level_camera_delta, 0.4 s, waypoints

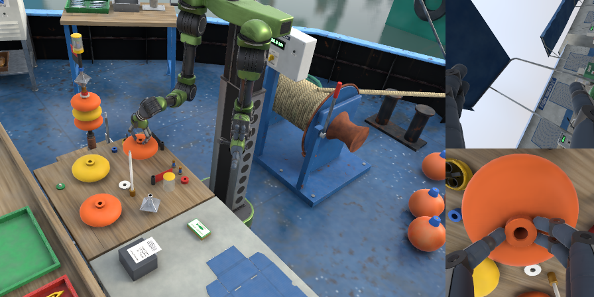R -305 1248 1570, -1 100 -1, 95 0 -31, 32, tips 0 -25 144, 12 25 146, -12 24 146. L 141 880 1108, -11 -58 -80, -8 81 -58, 126, tips 0 75 145, 12 -74 147, -12 -74 147. Base. Camera 2178, 6 63 78, 100 -10 0

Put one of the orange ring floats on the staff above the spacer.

R403428601501518500485t500524490i500482494m500481493 L500500500500500500500 B500500500
